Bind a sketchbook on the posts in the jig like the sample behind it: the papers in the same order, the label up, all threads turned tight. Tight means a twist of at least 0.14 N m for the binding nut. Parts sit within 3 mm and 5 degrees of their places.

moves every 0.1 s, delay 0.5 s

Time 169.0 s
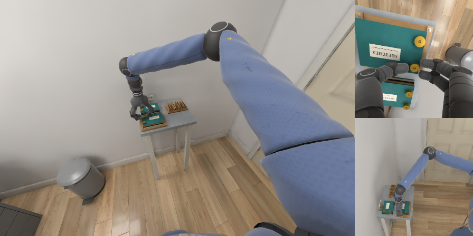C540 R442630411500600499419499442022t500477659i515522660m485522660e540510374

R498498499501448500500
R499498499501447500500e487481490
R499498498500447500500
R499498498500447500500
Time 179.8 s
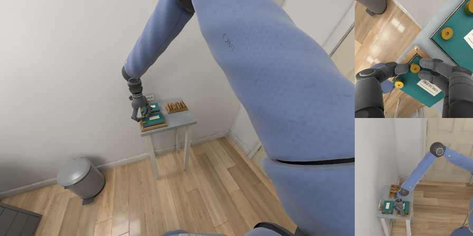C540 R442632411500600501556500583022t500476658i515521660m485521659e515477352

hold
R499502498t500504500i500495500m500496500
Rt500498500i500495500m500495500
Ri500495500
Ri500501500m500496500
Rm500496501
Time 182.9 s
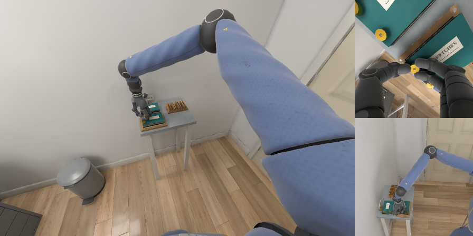C540 R441632411500600500588500453006t500482657i515511659m485512659e536504371

Rt500496500i500504500m500504500
Rt500494501i500508501m500508501
Rt500495502i500509502m500509502
Rt500495502i500509502m500509502
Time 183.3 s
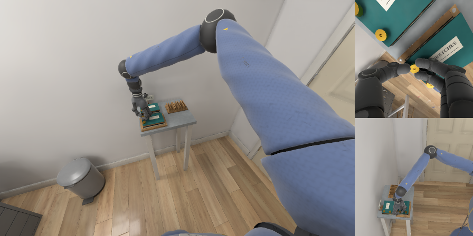C540 R441632411500600500588500453010t500481657i515513659m485513659e536504371

Ri500507502m500507502
R500500499500499500500i500506502m500505502
R500499498500484500500
R500498498500464499500t500502501i500502501m500502501
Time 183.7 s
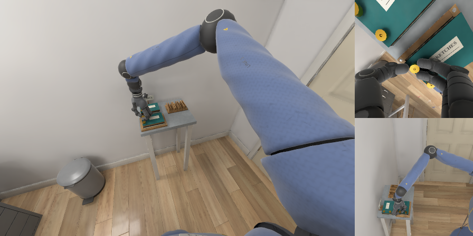C540 R441632411500600501588500452020t500476658i515519659m485519659e536504371

R500497498500453499500t500505499i500498500m500499500
R500498498500451500500t500508497i500494498m500495498e488480490
R500498499500452500500t500509496i500492497m500493497
R500498499500452500500
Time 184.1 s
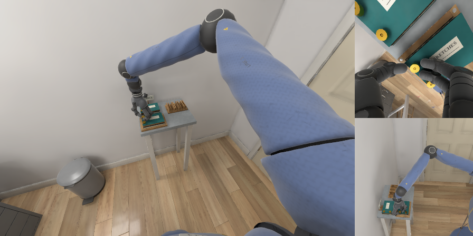C540 R441631411500600500595500468029t500473659i515525660m485524660e536503371

R500501498500451500500t500496502i500501501m500501501
R501503499500452500500t500493503m500503502
R501503499500468500500t500493503m500503502
R499501499500487501500t500496502i500502502m500502502
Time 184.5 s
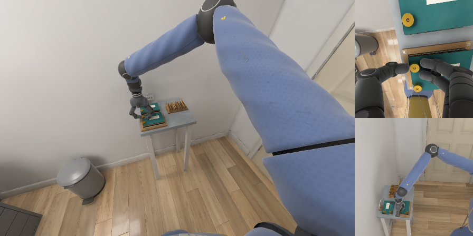C540 R441631411500600500595500530017t500481656i515520659m485521658e531494366

Ri500502502
Rt500498502m500502502
Rt500502501i500499501m500499501
Rt500505501i500496501m500496501
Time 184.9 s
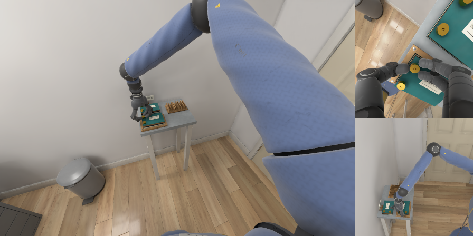C540 R442632411500600500558500581021t500477658i515520659m485521659e526487362

hold
Rt500504500i500495500m500496500
Rt500498500i500495500m500496500
Rt500498500i500495500m500496501
Ri500499501m500496501
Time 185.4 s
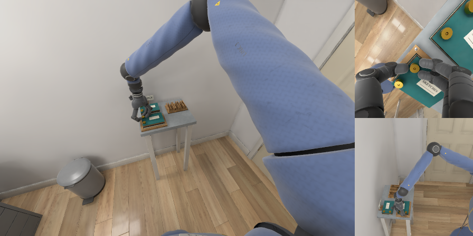C540 R442632411499600500556500583019t500478659i515520660m485520660e527487362

Rt500504498i500499499m500499499
Rt500510495i500496497m500496497
Rt500514493i500491495m500492496
R500501498500502500500
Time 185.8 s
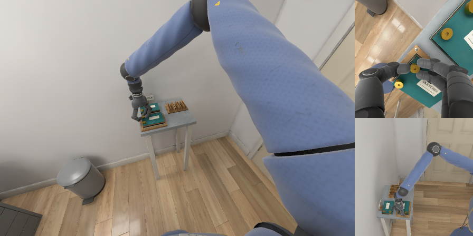C540 R442632411499600500556500583012t500480658i515515660m485516659e527487362

R499500499500515500500i500491497m500491497e509518511
R499500499500532500500t500512495m500491497e515527517
R500500500500541500500i500491496m500490496
R500500499500543500500t500512494
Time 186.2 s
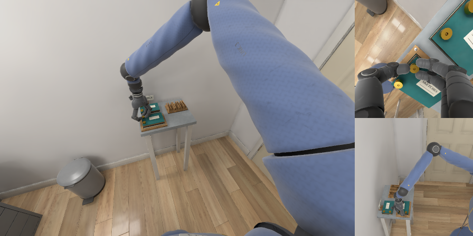C540 R442632411499600500556500583009t500482657i515513658m485514658e527487362

R500500499500544500500
R500500499500544500500
R500500498500541500500
R500500497500538500500
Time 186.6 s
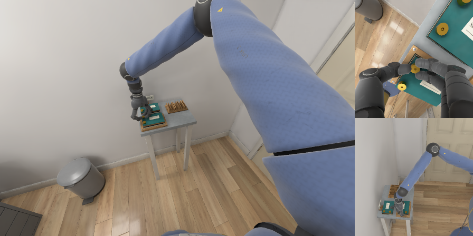C540 R441632411499600500578500563007t500483657i515512659m485514658e531494367

R500500497500533500500i500497497
R500501497501528500500
R500501497501522500500
R500500496500516500500
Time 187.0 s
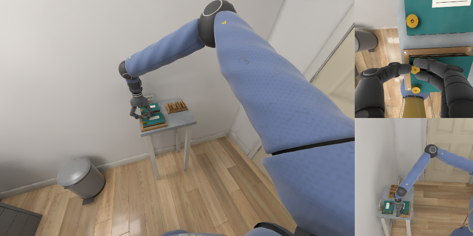C540 R441632411500600500600500506005t500484657i515508658m485515659e535502370

R500500496500510500500
hold
hold
Rt500510495i500497499m500490496
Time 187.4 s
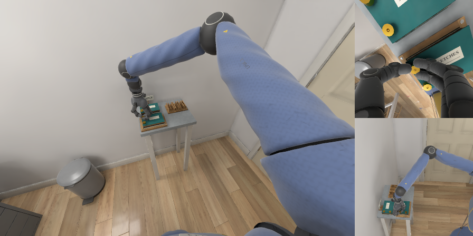C540 R441632411500600500592500460005t500484657i515508658m485515659e537507372

Rt500504498i500499499m500496498
Rt500499500i500501500m500501500
Rt500498500i500502500m500502500
Rt500498500i500504500m500503500
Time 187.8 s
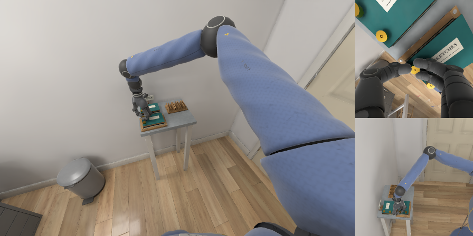C540 R442632411500600500588500453006t500483658i515508658m485515659e538508373

Rt500497500i500505500m500504500
Rt500495501i500511500m500507501
Rt500494502i500512501m500507502
Rm500507502
Rt500496502i500503501m500506502
R499500499501499500500i500501501m500505502
R499499499501484500500
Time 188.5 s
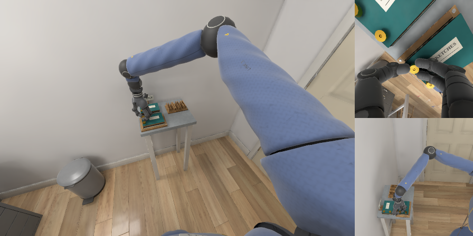C540 R442632411500600500588500453014t500479657i515513658m485518658e538508373

R499497499500465499500t500501501i500501501m500502501e491486493
R499497498500454499500t500504499i500499500m500499500
R499498498500451500500t500507498i500497499m500496499
R500498498500451500500t500507497i500495498m500494498
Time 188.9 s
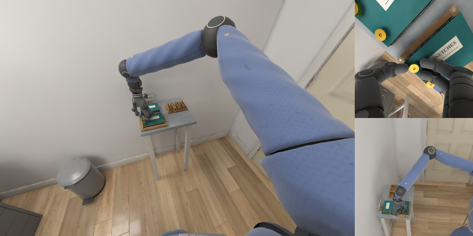C540 R441632411500600500588500453025t500476658i515523659m485524659e538508373

R500498498500452500500t500498500i500499500m500499500
R499500499500452500500t500496501i500501501m500500501e488484491
R500503499500452500500t500496502
R500503499500467500500
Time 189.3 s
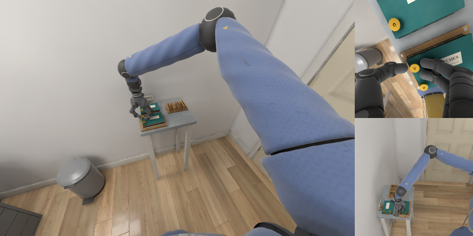C540 R441631411500600500599500513022t500478658i515522660m485524660e535500369

hold
hold
Ri500501501m500501501
Rt500502501i500499501m500499501
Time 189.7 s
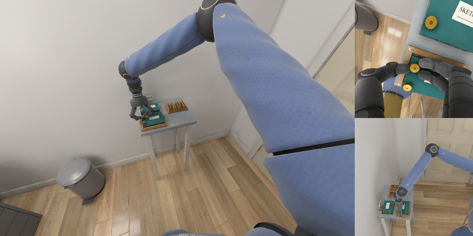C540 R442632411500600500566500575021t500477658i515521659m485521659e530492365

R499502499500500500500t500505501i500496501m500496501
hold
Rt500504500i500495500m500496500
Rt500498500i500495500m500495500
